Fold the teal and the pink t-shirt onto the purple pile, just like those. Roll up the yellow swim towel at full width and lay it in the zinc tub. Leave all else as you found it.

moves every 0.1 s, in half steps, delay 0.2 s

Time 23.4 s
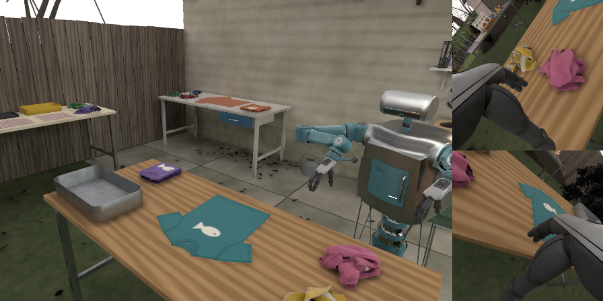C521 R619657558500600500410500456096t515488623i521606624m504606625e613615637 L681637468500600500590500544096t515512623i521394624m504394625e747640453

hold
B501498501
B503494503
B507489505
B510483508
B513477511
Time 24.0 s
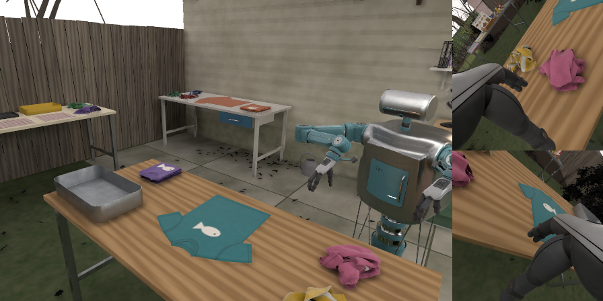C521 R618657559500600500411500455096t515488623i521606624m504606625e610615637 L680637469500600500589500545096t515512623i521394624m504394625e746640455

B516471513
B520466516
B523462518
B525458520
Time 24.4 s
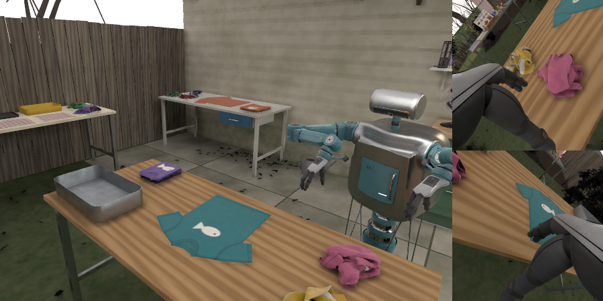C521 R607657562500600500413500451096t515488623i521606624m504606625e597615640 L673637475500600500587500548096t515512623i521394624m504394625e740640463

B527454522
B529450524
B531447525
B533445526
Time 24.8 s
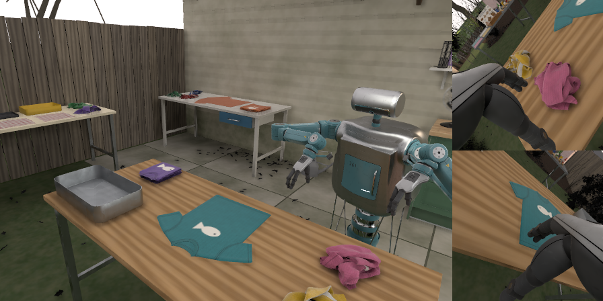C521 R589657566500600500416500446096t515488623i521606624m504606625e574615643 L661637484500600500584500554096t515512623i521394624m504394625e728640476

B535442527
B536440528
B536440529
B536439529
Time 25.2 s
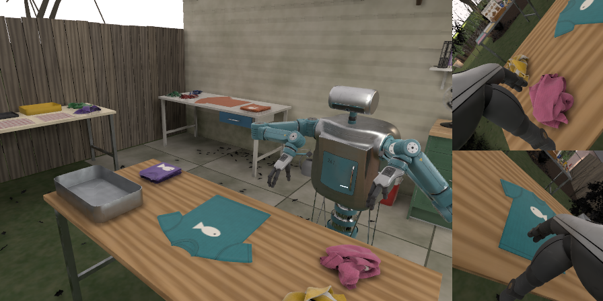C521 R566657569500600500421500439096t515488623i521606624m504606625e544615645 L644637494500600500579500561096t515512623i521394624m504394625e712640492

B537439529
B537439529
B536440529
B535442528
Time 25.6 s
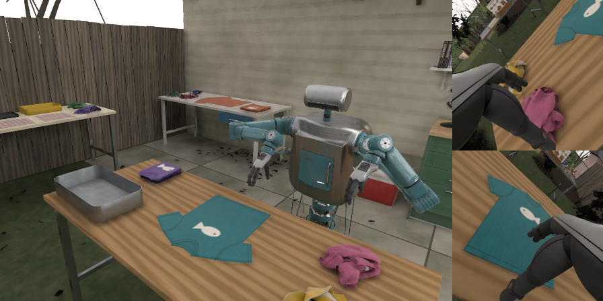C521 R538657571500600500427500431096t515488623i521606624m504606625e513615645 L623637504500600500573500569096t515512623i521394624m504394625e694640507

B533444527
B532446525
B530449524
B528453523
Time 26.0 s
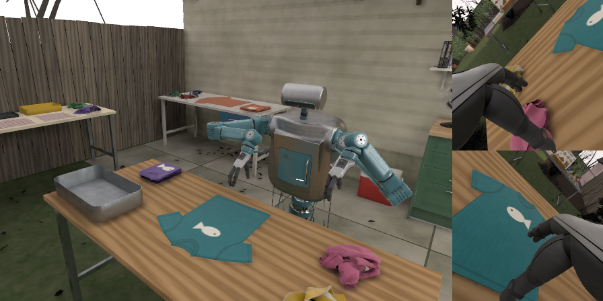C521 R518657570500600500433500426096t515488623i521606624m504606625e484615641 L608637509500600500567500574096t515512623i521394624m504394625e676640519

B526457521
B523461518
B520465516
B517470514
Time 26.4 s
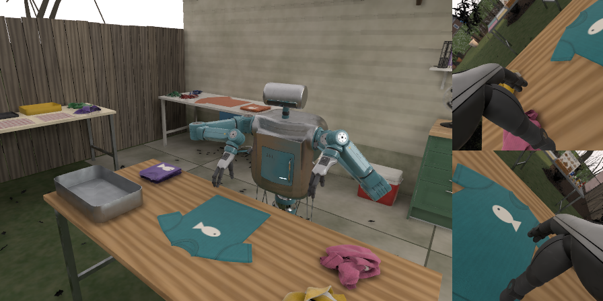C521 R500657568500600500438500422096t515488623i521606624m504606625e461615637 L594637513500600500562500578096t515512623i521394624m504394625e661640528

B514475512
B511481509
B508487506
B505492504
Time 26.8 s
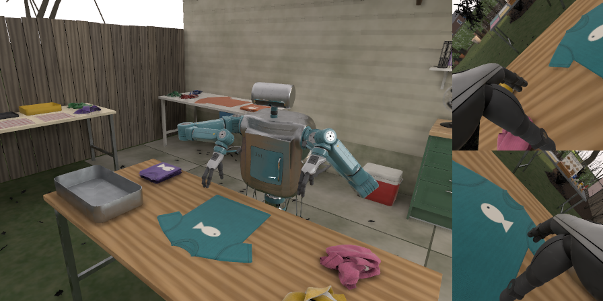C521 R490657567500600500441500420096t515488623i521606624m504606625e449615634 L586637516500600500560500580096t515512623i521394624m504394625e652640532

hold
hold
hold
hold
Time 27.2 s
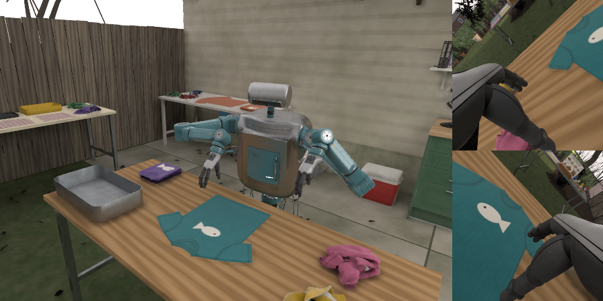C521 R488657567500600500441500419096t515488623i521606624m504606625e446615633 L585637516500600500559500581096t515512623i521394624m504394625e651640533

hold
R495500494t500501500i500499500m500499500 L490502499t500499500i500501500m500501500e499492496
R491500489t500502501i500498501m500497500 L478506498t500498501i500502501m500503500e498484491
R484502483500502500500t500505501i500497501m500498500 L461512492500498500500t500495501i500503501e496474486
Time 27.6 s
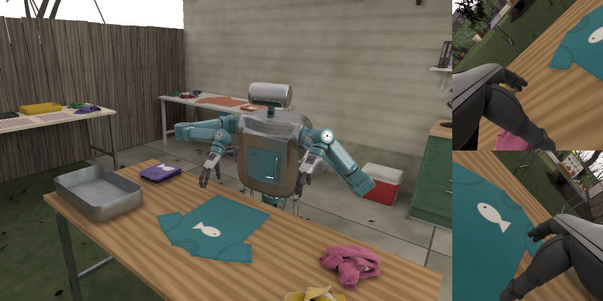C521 R488657566500600500441500419096t515488623i521605624m504606625e446615633 L584637516500600500559500581096t515512623i521395624m504394625e651639532

R478502477t500505501i500495501m500498500 L447516490t500495501i500505501e487470480
R475504472500502500500i500497501 L439520488500498500500i500503501e474476476
R472506467t500508502i500495501m500497500 L433524486499496502500t500492501i500505501m500503500e460486473
R470508466500502500500t500502500i500498500m500498500 L430526483t500498500i500502500m500502500e453492476
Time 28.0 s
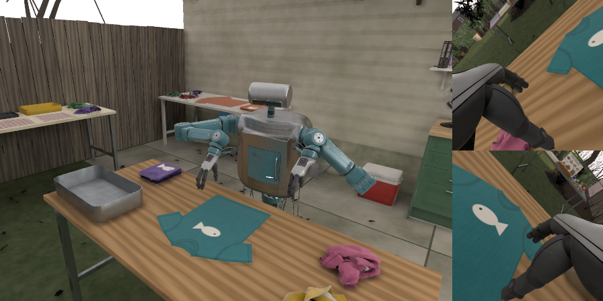C521 R484657562500600500440500420093t515494624i521600626m504604625e446615633 L574640514501600501558499582093t515506624i521400626m504397625e647634528

R468510466t500504500i500497500m500495500 L430528483499498502500t500496500i500503500m500505500e452494478
R468510466498502499500t500501499i500498499m500495500 L430528481500498500500i500502499m500505500e447504480
R469512464498502499500t500503499i500497499m500495500 L431530480500498500500t500496500i500503499m500505500
R467514463t500503500i500497500m500495500 L432532478499496502500t500497500i500503500m500505500
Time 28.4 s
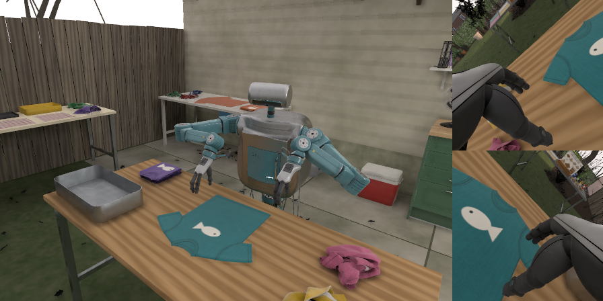C521 R477659554500600500439501421084t515499625i521597626m504599625e447616632 L559646510500600500556499583084t515501625i521403626m504401625e636633523

R467514463499502502500t500505500i500495500m500495500 L432534478t500496500i500505500m500505500
R469514464499504502500i500495500m500495500 L432534478t500496500i500505500m500505500
R467516463t500505500m500495500 L430534475498498499500t500496500i500504500m500505500
R465518463498502499500t500504500i500496500m500495500 L431534471t500496500i500504500m500505500
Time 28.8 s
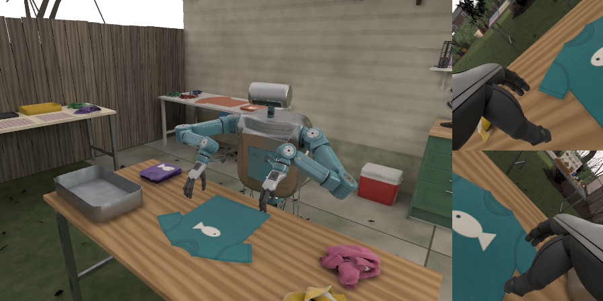C521 R471662546500600500438500422074t515503624i521591625m504593625e448617629 L544653506500600501554500584074t516497625i521409625m504408625e623638522

R465518463498502499500t500505500i500495500m500495500 L431536471499496502500t500496500i500505500m500505500
R466516461i500495500m500495500 L432536469t500496500m500505500
R464518458500502500500t500507500i500496500m500498500e513500477 L429538466499498502500t500497500m500502500
R458522452500504500500t501518498i500489499m500494499 L420538460498498499500t500485499i500509500m500505500
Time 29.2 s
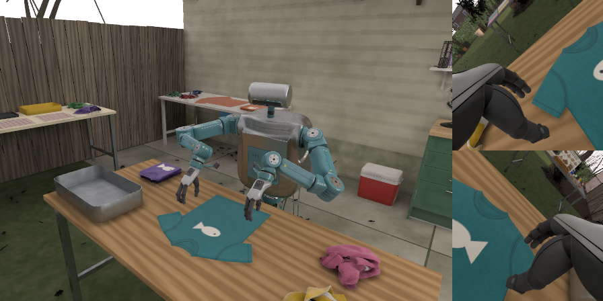C521 R463666538500600500436500423063t515508624i521585625m504587625e450619626 L530661500500600501553499585064t516492625i521414625m504414625e610641522

R453524448t500503500i500496500m500496500 L416540454500496500500t500497500i500505500
R453530448499504502500t499500500i500497500m500495500 L414540452499496502500t500497500i500505500m500505500
R455534449t499500500i500499500m500500501 L419544451t500498500i500503500m500502500
R461540455498502501500t500511499i500493500m500498500 L430548456498498501500t501485498i500509499m500504499
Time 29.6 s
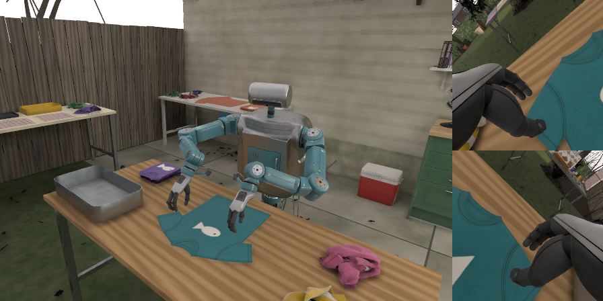C521 R454671528500600501435501424049t515516624i521579625m504582625e455621619 L512669490501600501551499586051t515486625i521420625m504418625e594640525

R468544466498502499500t500501500i500499500m500496500 L444552465t499500500i500501500m500501500
R481546480t501506499i500495499m500495499 L464552479t500491498i500507499m500506499
R491544489t500494501i500503500m500498500 L484552491t499506501i500497501m500502501
R497540497 L497546497i500497500
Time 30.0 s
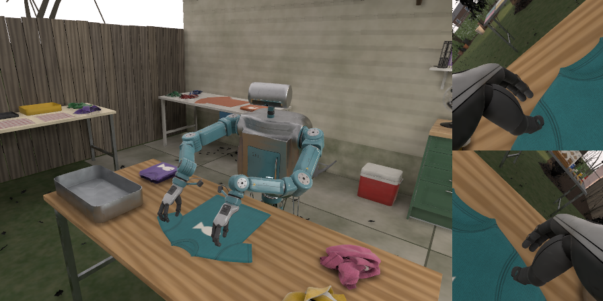C521 R447680520501600500434501425041t515521624i521575625m504578625e462625612 L500679483501600500550500587041t515479624i521426625m504422625e581639530

R500532500i500503501 L501534498
R500520500t500498500 L500518500t500503500m500499500
hold
R500500500
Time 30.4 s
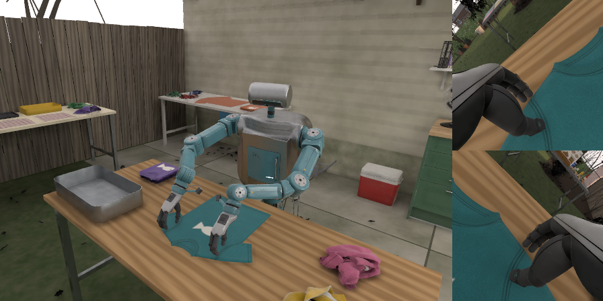C521 R447687520501600500434500425046t515516625i521577626m504578625e463628611 L500687483500600500550500587045t515483625i521423625m504423626e580642531

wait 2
R500502500 L500502500
R500504500 L500506500
R500510500 L500510500
R502512501 L500512500
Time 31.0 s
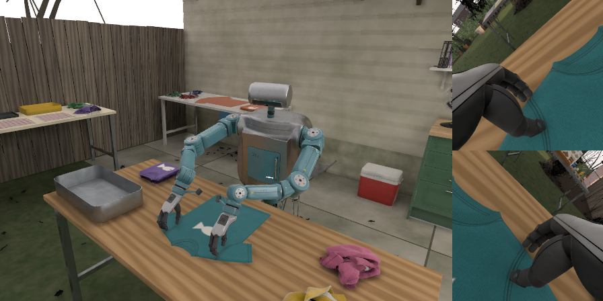C521 R447687520500600500434500425046t515516624i521577626m504578625e463629611 L500687483500600500550500587046t515484624i521423625m504422626e580642531

R502512501e501498498 L500512500
R502512501 L499510502e502498499
R500508500 L499508502
R500506500 L502506501
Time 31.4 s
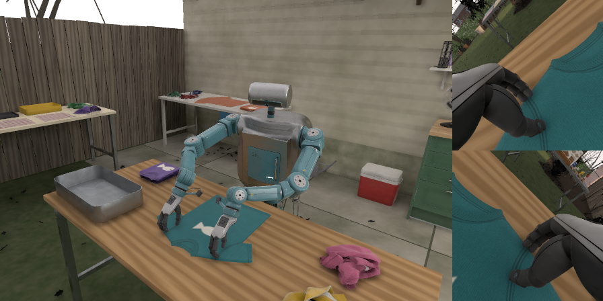C521 R447690520500600500434500425046t515516624i521577626m504578625e464629611 L500690483500600500550500587046t515484624i521423625m504422626e580643532

R500504500
L501502498
hold
hold
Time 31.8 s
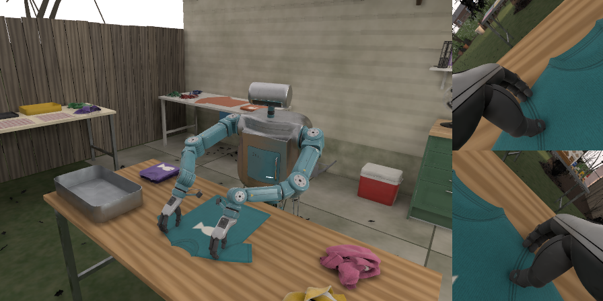C521 R447691520500600500434500425046t515516624i521577626m504578625e464629611 L500691483500600500550500587046t515483624i521423625m504422625e580643532

hold
Lm499500500
Rt500499500 Lt500501500
hold
Ri501500499
Rm499499500
Li501500501
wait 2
Ri499500500 Lm501500500
R500504500 Li500499500
Rt500502500i500498501m501498500 L500504500t500498500i500502500m500502500
Rt500505500 Lt500494500i499506499
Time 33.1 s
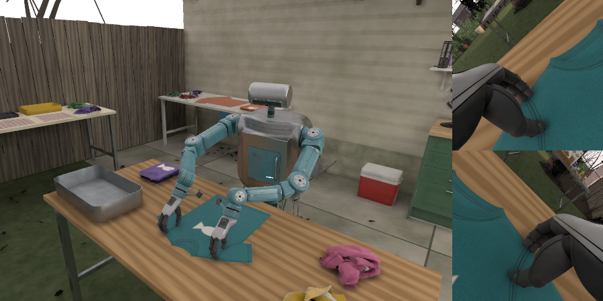C521 R447691520500600500434500425046t515516624i521577625m503577625e464629611 L500691483500600500550500587046t515484624i522423626m504422625e580642532

Rt501514498i500492499m501496499 Lt501487498i499510498m500504499
Rt502523495i499487497m500493498 Lt501483497i499512498m500506499
Ri499488498m500493499 L500504500i500509498
Rt500509498i500494499m500495500 Lt500494499i500505499m500504499
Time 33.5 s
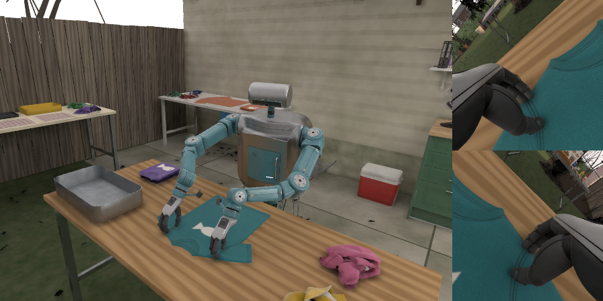C521 R447691520500600500434500425028t516528623i521570624m504573624e464629611 L500691483500600500550500587029t516474623i521432624m504427625e580643532

Rt499500501m500497501 Lt500500501i500502500m500502500
Rt499495502i500501501m500500501 Lt499504502i500499501
Rt499490503i500505502m500502501 Lt499507502i500495501m500499501
Rt499487503i500507502m500504501 Lt499509501i500493501m500498501
Rt499488502i500506501 Lt499509501i500493501
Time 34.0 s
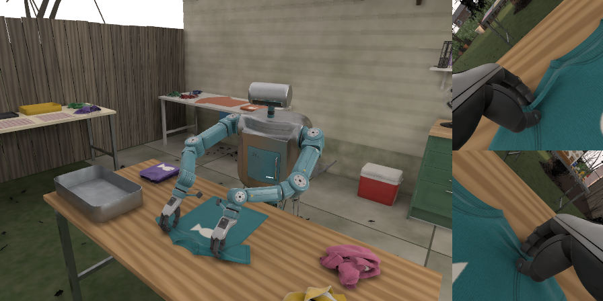C521 R447691520500600500434500425017t516535622i521565624m504568624e464629611 L500691483500600500550500587021t516469623i521436624m504431624e580643532

Rt499490501i500505501m500504501 Lt500508501i500494501
Rt500492501i500504501 Lt500506501i501496501
Rt500494501 Li501497501m500499501
Rt500500501i500499500m500499500 Lt500500501i500501500m500501500
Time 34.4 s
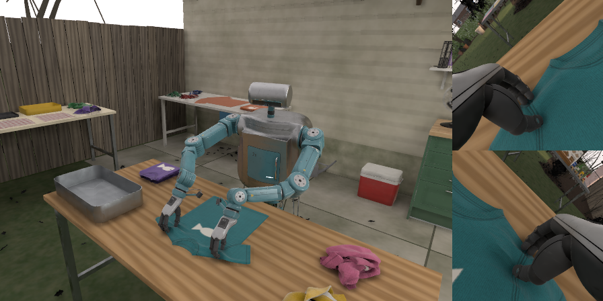C521 R447691520500600500434500425035t515522624i521571626m504572625e464629611 L500691483500600500550500587035t515478624i521428625m504429625e580643532

Rt501507499i500495499 Lt500493499i500504499
Rt501514497i500491498m500496499 Lt501484497i499509498m500505499
Rt501519495i500489497m500494498 Lt502480495i499512497m500506498
Rt501516496i500491498 Lt502482495i500511497m500506498
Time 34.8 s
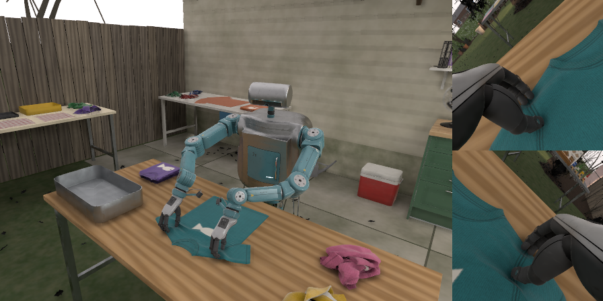C521 R447691520500600500434500425028t515526624i521567625m504570625e464629611 L500691483500600500550500587027t515473624i521432625m504431625e580643532

Rt501514496i500491498m500494499 Lt501488496i500508498m500505499
Rt501511496i500492497m500495499 Lt500494499m500504500
Rt501508497i500493498m500495499 Lt500498500i500503500
Rt501506498 Lt500496499i500505499m500503499
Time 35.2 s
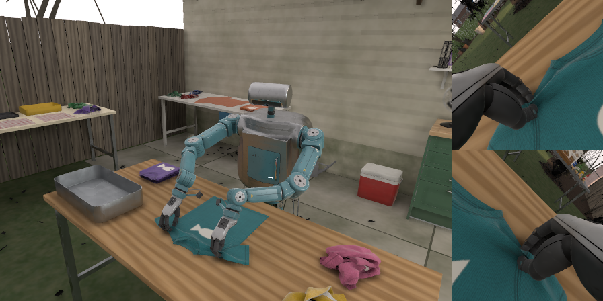C521 R447691520500600500434500425003t516543620i521558623m504562623e464629611 L500691483500600500550500587003t517457620i521441623m504438623e580643532

Rt500505499m500497500 Lt500497499i500505499
Rt501508498i499492498m500497500 Lt500496499i500506499m500503500
Rt501510497i499491497m500496499 Lt500495498m500503500
Rt501513495i499488496m500495499 Lt501490497i499509498m500504500
Rt501514495i499487496m500495499 Lt501485494i499512496m500506499
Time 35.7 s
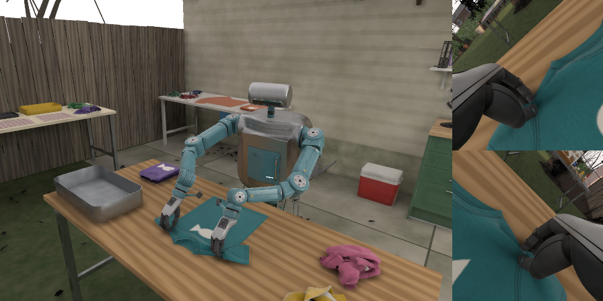C521 R447691520500600500434500425001t516543620i521558624m504559623e464629611 L500691483500600500550500587001t516457621i521442624m504441623e580643532

Rt502517492i499485494m500494498 Lt502481492i499515494m500507498
Rt502520490i499482492m500493497 Lt502480491i499516493m501507498
Rt503522489i499481492m500492497 Lt503478489i499518492m501506497
Rt503524488i499480491 Lt503477488i499520491m501507497
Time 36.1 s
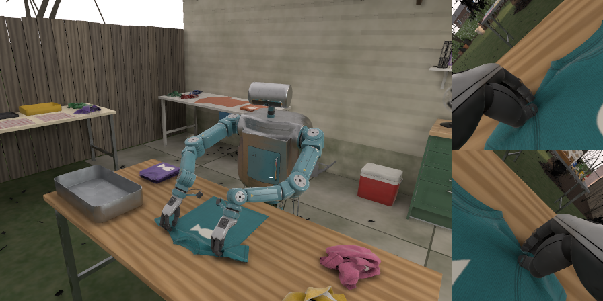C521 R447691520500600500434500425000t516543621i520558624m504557623e464629611 L500691483500600500550500587000t516456621i521442624m504445623e580643532

Ri500479491m501492497 Lt503476488m500507497
Rt504525487i502478491 Lt504476487i501521491
Ri502478490 Lt504475487m500507497
R500504500t503526487i500477490m500492497 Li503522491
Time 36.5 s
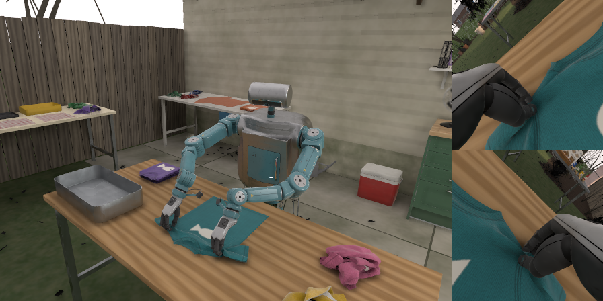C521 R447691520500600500434500425000t516543621i520557625m505556623e464629611 L500691483500600500550500587000t515456621i516442624m504446623e580643532

Rm500492496 Lm501507497
Rt503527486m500491496 Lt503474486i501523490
Ri500476489 Lt502474486m500507497
hold
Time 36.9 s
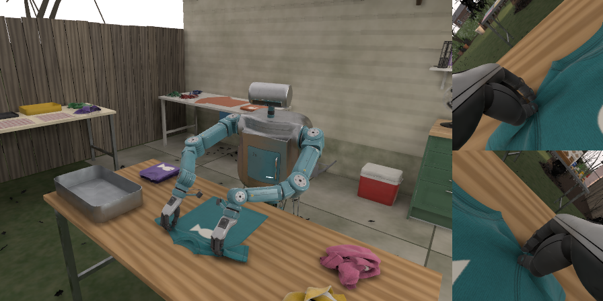C521 R447691520500600500434500425000t516543622i519557625m504555624e464629611 L500691483500600500550500587000t518455621i524443625m505447623e581643532

Rt503528485m501491496 Lm500508496
hold
hold
hold
R500492500 L499492498
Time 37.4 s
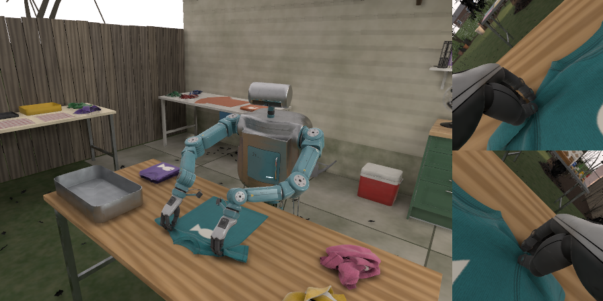C521 R447691520500600500434500425000t516544622i523555625m505554624e464629611 L500691483500600500550500587000t517455621i524443625m503448623e580643532

R500478500499500502500 L499478498
R499458498497500503500 L497458497498502501500
R499442498497500503500 L499442498495504503500t502474486
R498432499495500503500 L497430497494504505500
R499426498494500505500 L497424495494504505500
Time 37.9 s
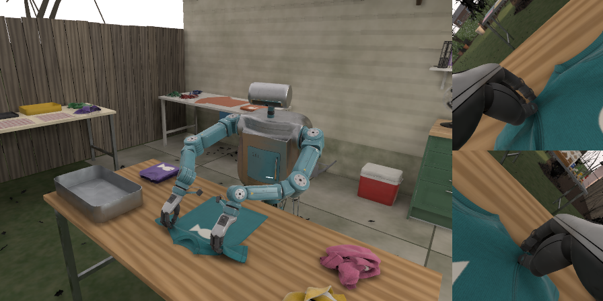C521 R447685520499600499434498425000t516544622i523555625m505554624e462626612 L499685483499600499551502586000t517455621i524443625m504448623e581640530

R498424499494500507500 L495424496493504504500
R499422498494500507500e487464509 L495424494493504504500
R498422499491500508500e485462510 L495424494490504505500
R498424499489500507500e486464511 L495422494489504507500i496523489
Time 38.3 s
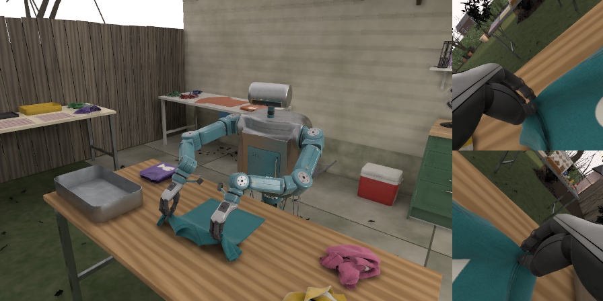C521 R446669520495600494434493425000t516544622i523555625m505554624e458619614 L499669482496600494553508584000t517455621i524442625m503448623e582635527

R500424500489498509500 L495424494489504507500
R499422498489498509500 L495422494487504509500
R499424498491498510500 L495426494487502509500t503474486i498524489e506472487
R498426499491500510500 L496424493487502509500
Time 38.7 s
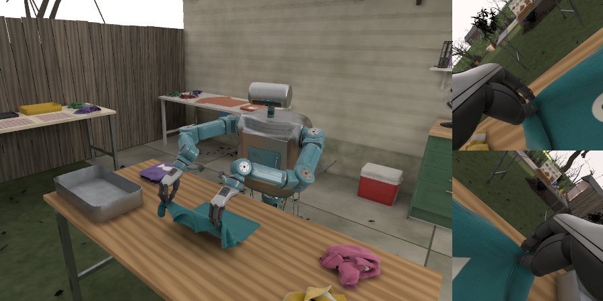C521 R446652519489598487435483426000t516544622i523555625m505554624e456612617 L497652480490599486555517582000t516454621i521442625m503448623e583630525

R498424499489500509500 L495424494488504507500
R498422499489498509500e495466509 L495422496487504509500
R500424500489498509500e497464510 L497424495489504509500m501508496
R500424500489500509500 L497426495489504507500t504473485
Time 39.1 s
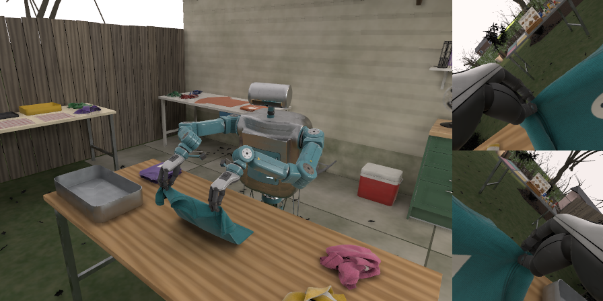C521 R445636518482596479437473427000t516544622i523555625m505554624e455606618 L496636479484596477555528578000t516455622i521442625m503448623e584624523

R498424499489500509500 L497426495489504507500
R498426499489498509500 L497424497489504509500
R498424499489498509500 L497424497489504509500
R498424499489500509500 L499424498489504507500
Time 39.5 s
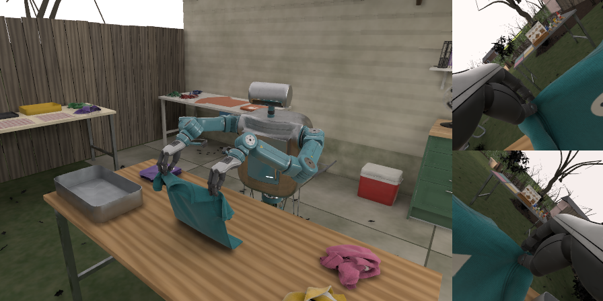C521 R445618518475592470440461430000t516544622i523555625m505554624e454600620 L495618477477592469556539574000t516455622i521442625m503448623e583617522

R498424499491500510500e505466504 L499424498489504507500
R500426500491500508500e507462504 L497426497489504509500
R500432500491498508500 L499432498489502507500
R500442500492498506500 L501440498491502508500
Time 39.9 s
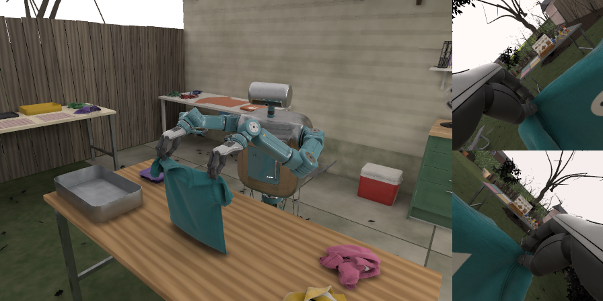C521 R444604518470589465443454432000t516544622i523555625m505554624e456593620 L494604477471589464555546569000t516455622i521442625m503448623e582611522

R498458499493500504500 L499458498494502505500
R498472499495500503500 L499474498495502503500i499525488
R500486500497500503500 L500486500
hold
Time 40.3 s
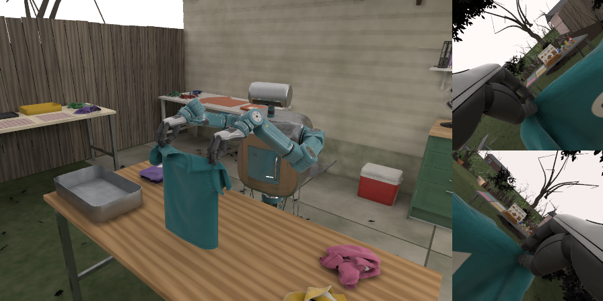C521 R444592517467585459446448435000t516544622i523555625m505554624e456590620 L494592476467585459554552566000t516455622i521442625m503448623e582606523

R500500500
hold
hold
L500500500
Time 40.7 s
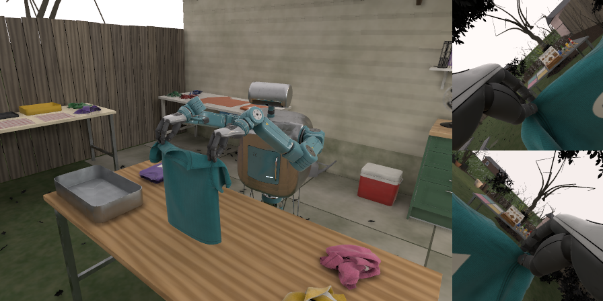C521 R444591518466585459446447435000t516544622i523555625m505554624e456590620 L494591476466585459554553565000t516455622i521442625m503448623e582606523

hold
hold
hold
hold
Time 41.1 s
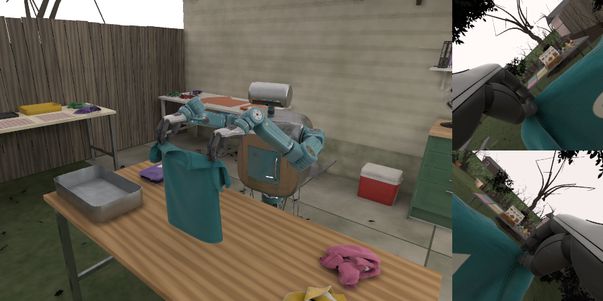C521 R444591517466585459446447435000t516544622i523555625m505554624e456590620 L494591476466585459554553565000t516455622i521442625m503448623e582606523

hold
hold
hold
hold
